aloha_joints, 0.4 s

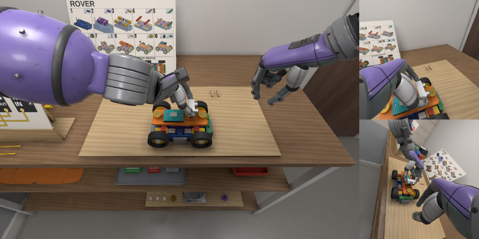R joints 136 72 -96 121 103 -58 -8, 453 -189 1005, 0 0 -100, 57 82 0, 7, tips 15 31 125, 16 62 126, 6 44 74, -10 40 66. L joints 134 35 -115 122 41 -47 122, 499 -30 931, -1 -51 -86, -100 1 0, 25, tips 17 -19 124, 16 -74 125, 6 -45 63, -10 -44 56. Torso joints 380. Base. Head 0 50. Camera 179 0 1254, 64 0 -77, 0 -100 0
[2.330, 0.610, -2.011, 2.131, 0.716, -0.824, 2.126, 0.26, 0.017, -0.019, 0.124, 0.016, -0.074, 0.125, 0.006, -0.045, 0.063, -0.010, -0.044, 0.056, 2.366, 1.258, -1.681, 2.110, 1.795, -1.010, -0.131, 0.07, 0.015, 0.031, 0.125, 0.016, 0.062, 0.126, 0.006, 0.044, 0.074, -0.010, 0.040, 0.066, 0.380, 0.000, 0.000, 0.000, 0.001, 0.874]

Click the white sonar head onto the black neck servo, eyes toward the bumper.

[2.331, 0.608, -2.014, 2.129, 0.718, -0.822, 2.127, 0.12, 0.016, -0.023, 0.124, 0.016, -0.070, 0.125, 0.006, -0.045, 0.063, -0.010, -0.044, 0.056, 2.365, 1.257, -1.682, 2.109, 1.794, -1.009, -0.132, 0.07, 0.015, 0.031, 0.125, 0.016, 0.062, 0.126, 0.006, 0.044, 0.074, -0.010, 0.040, 0.066, 0.380, 0.000, 0.000, 0.000, 0.001, 0.873]
